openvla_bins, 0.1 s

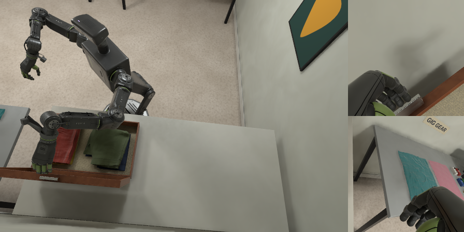R -896 -257 1374, -11 43 90, -68 63 -38, 28, tips 15 25 124, 21 68 126, 4 68 125, -12 69 121, -28 70 109. L -568 207 938, -23 57 79, 17 -78 61, 41, tips 15 -18 124, 21 -75 125, 4 -75 125, -12 -76 122, -27 -78 110. Base. Camera 1516, 10 -43 -90

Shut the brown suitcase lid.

126 123 131 128 126 124 74 128 128 128 128 128 128 128 128 128 128 128 128 128 128 128 129 136 124 131 123 122 111 128 128 128 128 128 128 128 128 128 128 128 128 128 128 128 128 128 128
